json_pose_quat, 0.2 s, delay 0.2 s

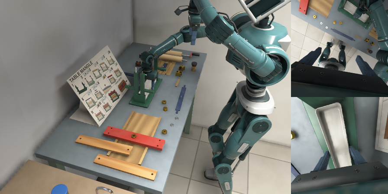R 584 -107 35, 0 0 -100, 97 -26 0, 64. L 352 -9 420, 0 0 -100, 0 -100 0, 110. Base. Camera 504 1197 952, 5 -79 -61, -100 -7 0
{"right": {"position": [0.584, -0.107, 0.035], "rotation": [0.001, -0.794, -0.608, 0.000], "gripper": 0.064}, "left": {"position": [0.352, -0.009, 0.420], "rotation": [0.000, 1.000, 0.000, -0.001], "gripper": 0.110}, "base": [0.000, 0.000, 0.000]}

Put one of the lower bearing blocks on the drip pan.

{"right": {"position": [0.584, -0.107, 0.096], "rotation": [0.001, -0.793, -0.609, -0.001]}}
